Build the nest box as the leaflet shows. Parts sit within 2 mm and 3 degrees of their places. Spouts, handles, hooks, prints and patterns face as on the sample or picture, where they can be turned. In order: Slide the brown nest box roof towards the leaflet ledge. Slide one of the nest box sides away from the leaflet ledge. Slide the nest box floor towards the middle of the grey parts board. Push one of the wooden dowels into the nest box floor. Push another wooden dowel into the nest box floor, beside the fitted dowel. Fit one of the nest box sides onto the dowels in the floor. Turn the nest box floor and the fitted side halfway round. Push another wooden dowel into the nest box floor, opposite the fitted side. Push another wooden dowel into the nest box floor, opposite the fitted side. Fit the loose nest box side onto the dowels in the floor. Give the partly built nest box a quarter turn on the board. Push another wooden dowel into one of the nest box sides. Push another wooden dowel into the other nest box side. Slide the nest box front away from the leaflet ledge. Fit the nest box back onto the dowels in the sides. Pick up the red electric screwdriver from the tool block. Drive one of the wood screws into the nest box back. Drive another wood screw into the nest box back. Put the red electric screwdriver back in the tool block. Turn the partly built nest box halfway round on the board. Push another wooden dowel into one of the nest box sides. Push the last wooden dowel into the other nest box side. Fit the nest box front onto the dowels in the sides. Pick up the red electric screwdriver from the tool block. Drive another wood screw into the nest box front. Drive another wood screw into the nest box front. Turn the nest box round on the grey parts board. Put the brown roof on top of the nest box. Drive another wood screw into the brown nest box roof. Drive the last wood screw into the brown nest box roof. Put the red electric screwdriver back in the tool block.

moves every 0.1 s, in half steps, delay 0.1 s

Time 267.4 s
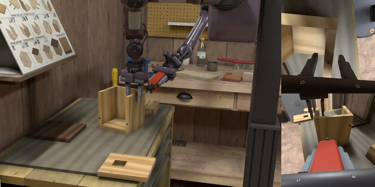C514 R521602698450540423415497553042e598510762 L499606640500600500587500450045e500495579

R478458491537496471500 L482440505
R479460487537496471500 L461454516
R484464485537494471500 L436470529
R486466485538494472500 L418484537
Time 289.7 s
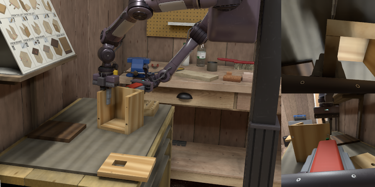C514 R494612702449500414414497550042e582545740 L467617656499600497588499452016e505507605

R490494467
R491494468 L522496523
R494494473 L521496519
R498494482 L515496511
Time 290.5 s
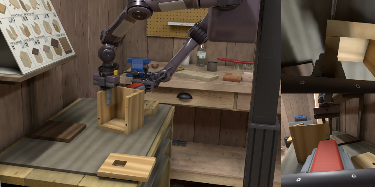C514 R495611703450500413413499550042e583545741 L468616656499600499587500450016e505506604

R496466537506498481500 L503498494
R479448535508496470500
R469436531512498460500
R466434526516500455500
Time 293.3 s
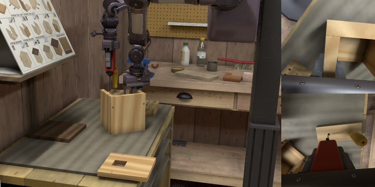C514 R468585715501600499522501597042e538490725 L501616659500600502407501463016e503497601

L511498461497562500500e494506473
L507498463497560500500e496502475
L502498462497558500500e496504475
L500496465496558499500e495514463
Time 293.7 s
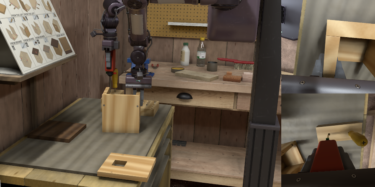C514 R468586714501600499522501598042e538489725 L503616651500600502400500510016e501497594

L497496468497554500500e496520459
L499496475497542500500e498514469
L496496483497526500500e501508487
L501500490499514501500e500504497
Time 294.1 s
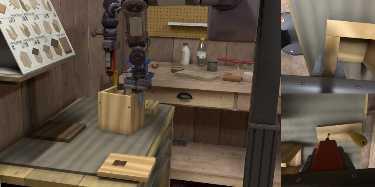C514 R468585714500600499522501598042e538489725 L502616645502600501412501547016e500500586

hold
hold
L503496500
hold
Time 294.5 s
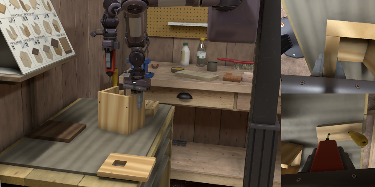C514 R468585714501600499522501598042e538489725 L502616643501600501415500552016e500500584

hold
R506498500
R507498501
hold
hold
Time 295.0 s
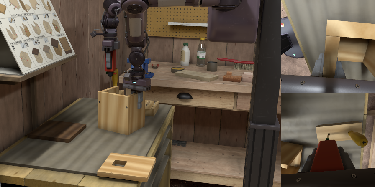C514 R468586715501600499522501598042e538489725 L502616644501600501415501552016e500500584

hold
R503500500 L504500498500502500529
R504508501501500499500 L504498498
R506516500 L503486497499502501500
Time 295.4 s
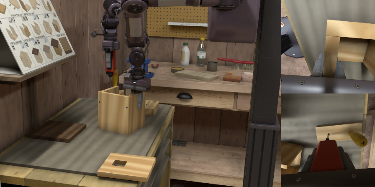C514 R468586715501600499522501598042e538489725 L502616644501600502415500552016e500500584

R506522500501500499500 L501470499
R506526500 L500446500
R506532500 L503432497
R506542500 L501426496
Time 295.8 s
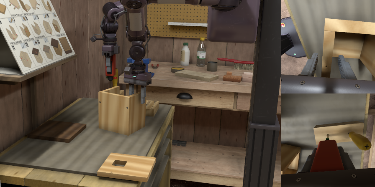C514 R468592715502600500522500598042e537493724 L502608644501600501415500553045e500496583

R504548498 L501430499
R504544498 L501446499
R504536498 L501464499
R504522498 L503482497
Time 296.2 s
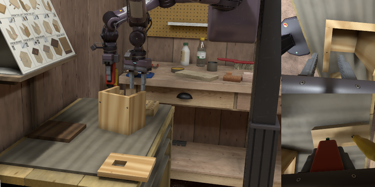C514 R468603715502600500522500598042e535499721 L502595643501600501415500553045e500488579

R504510498
hold
hold
hold
hold
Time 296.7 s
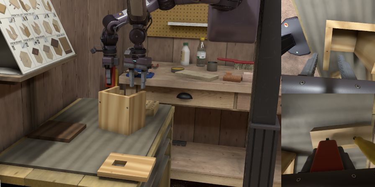C514 R468606715502600500522500598042e535502719 L502594643501600501415500553045e500486579

hold
L501502501
hold
hold
L501498499
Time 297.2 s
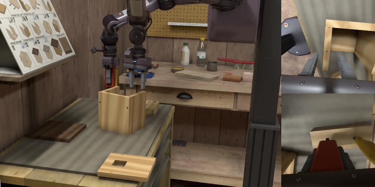C514 R468606715502600500522500598042e535502719 L502594644501600501415500553045e500487579

hold
R505498497500500500528 L501498499500498500460
L501496496500492500460
R506494500 L501494493499484499460
R506484500 L498490490497472497460
R506468500 L496488486496460499472
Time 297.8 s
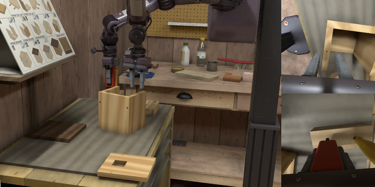C514 R468606715502600500522500598042e535502719 L502594643501600501412501547028e500487579

R506446500 L495488485496454499500
R506428500 L496488483496452499500
R507420498500500503500 L496488480496450499500
R514422499499500504460 L497490479496450499500
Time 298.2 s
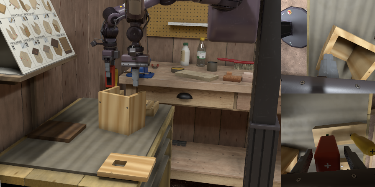C514 R468595715502600500522500598070e536495723 L500591640503600498401503516000e500488576

R533436500498500511460 L497492476494452497500
R552452501497498521460 L496494475496454496500
R568476505493496532500e601498609 L496496475496456499500e500502482
R578496503491494537466e619518607 L498498472496458499500e503502484
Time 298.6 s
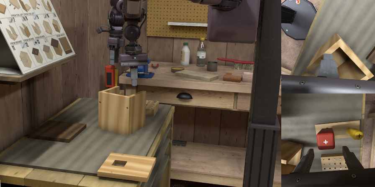C514 R474581715492600499521503598056e547486738 L499590635506600496402505479000e500489571

R584518505492494541500 L497500468494456497500
R587538505494492543500 L492504458494454497500
R585554507495490544500 L489506450496452496500
R580564507498488544500 L490510445497450497500
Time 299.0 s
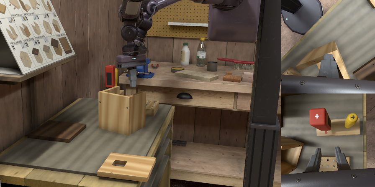C514 R492585717462592493514514598030e577492759 L497590628509599495415505447000e501490565

R574566507499490543500 L489510447497452497500
R570562506504490541500 L487510451498456496500
R564560504506492538500 L486510455498460496500
R559560500509496538500 L485510463498462496500
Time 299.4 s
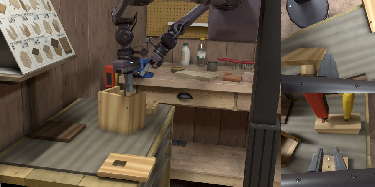C514 R508599719436576489502516599022e603500764 L495592617514599497440506420000e504493555

R555560496512498538500 L484512470500462494500
R549560493513500536500e444572485 L486514474503460494500
R540564488514504532500e430596470 L486516479503456494500
R526554486511504526500 L486520485503452494500
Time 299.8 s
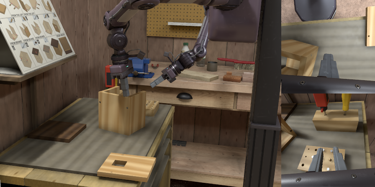C514 R521614719417555494497506600022e595517760 L491595610518598503471508405000e507497547

R511536488507504517500 L488524492504450493500
R500520494503502508500 L494530500505452491500
L496534504504452490500
L496536510504452490500e500524503
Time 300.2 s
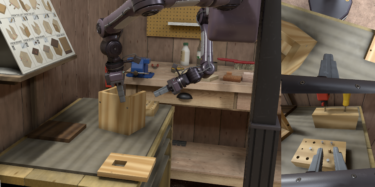C514 R524622717412547498498501600022e591526756 L488601609521597512504511401000e509501544

L498538514505452488500
L501542517506452487500
L502546518505452486500
L504550520503454484500
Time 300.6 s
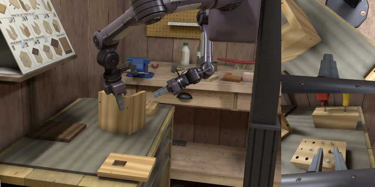C514 R523622717411546498498501600022e591526756 L487611612524594525546512412000e511509544

L504550522505454483500
L504550522505456483500
L507552522505456483500
L508548524505462483500
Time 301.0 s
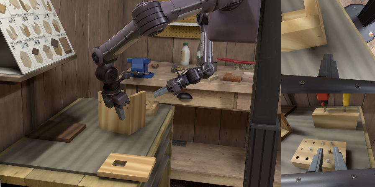C514 R523622717411546498498501600022e591526756 L488621617526590535571506430000e512516546

L511544523504472487500
L511532523501484493500
L511520515500492497500
L508508510
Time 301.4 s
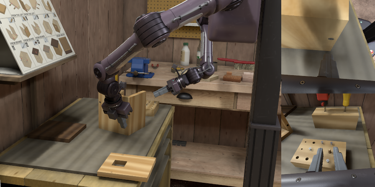C514 R523622717411546498498501600022e591526756 L490631623527586543585499448000e513525550

L503502503
hold
hold
hold
hold
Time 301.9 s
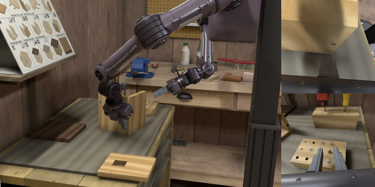C514 R523622717411546498498501600022e591526756 L490632623526586543586500448000e513526550

hold
R500498500
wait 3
R496502499e504504498
R487506499e504508496
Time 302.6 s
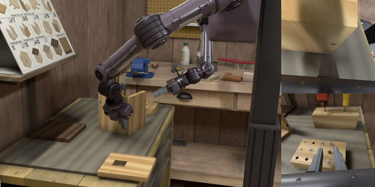C514 R523622717411546498498501600022e591526756 L490632623526586543586500448000e513526550

R479512500501500499500e501512493
R472516499e500516492
R474520499e498520490
R486522498e497520489
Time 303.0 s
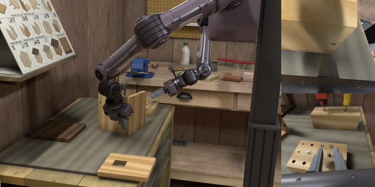C514 R518624718412547499499500600022e592528755 L490632623526586543586500448000e513525550

R496516499
R501510499503500500478
R501504499
R503500500500500500500
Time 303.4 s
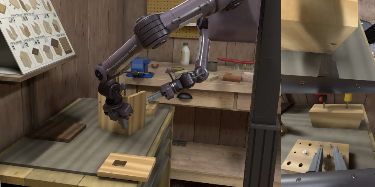C514 R516628717412547499498500600022e592531753 L490632623526586543586500448000e513525550

hold
hold
hold
R501500499
